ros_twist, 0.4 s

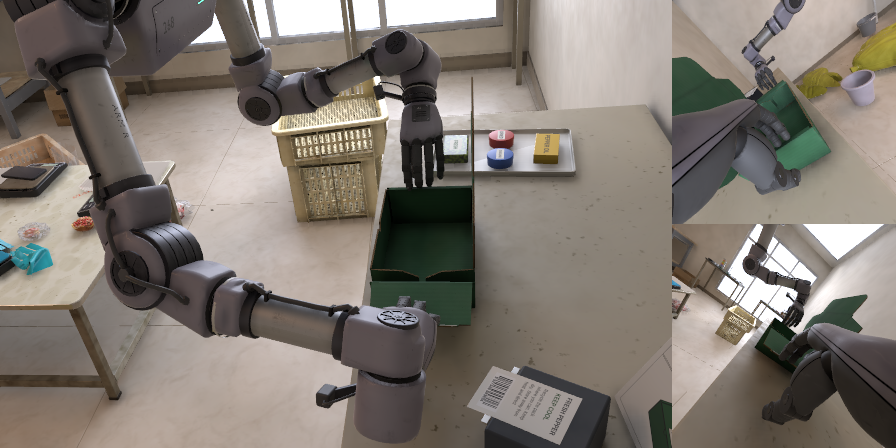R 423 -274 851, -3 51 -86, -5 86 51, 69, tips 15 4 125, 24 85 125, 5 91 125, -15 89 121, -37 89 109. L 390 150 888, 2 -19 -98, -10 98 -19, 44, tips 15 -18 124, 23 -78 126, 5 -76 124, -13 -76 122, -34 -76 109. Base. Camera 574 -929 1512, -26 80 -54, 96 23 -13

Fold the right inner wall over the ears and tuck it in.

right_twist: {linear: {x: -0.005, y: 0.071, z: 0.030}, angular: {x: 0.32, y: 0.01, z: 0.00}}
right_gripper: {position: 0.072}
right_thumb: {thumb_x: 0.000, thumb_y: 0.000, thumb_z: 0.000}
right_index: {index_x: -0.001, index_y: -0.010, index_z: 0.001}
right_middle: {middle_x: 0.000, middle_y: -0.002, middle_z: 0.000}
right_ring: {ring_x: 0.000, ring_y: 0.000, ring_z: 0.000}
right_little: {little_x: 0.000, little_y: 0.000, little_z: 0.000}
left_twist: {linear: {x: 0.000, y: 0.000, z: 0.000}, angular: {x: 0.00, y: 0.00, z: 0.00}}
left_gripper: {position: 0.043}
left_thumb: {thumb_x: 0.000, thumb_y: 0.000, thumb_z: 0.000}
left_index: {index_x: 0.001, index_y: 0.008, index_z: 0.000}
left_middle: {middle_x: 0.000, middle_y: 0.000, middle_z: 0.003}
left_ring: {ring_x: 0.000, ring_y: 0.000, ring_z: 0.000}
left_little: {little_x: 0.000, little_y: 0.000, little_z: 0.000}
cmd_vel: {linear: {x: 0.000, y: 0.000}, angular: {z: 0.000}}
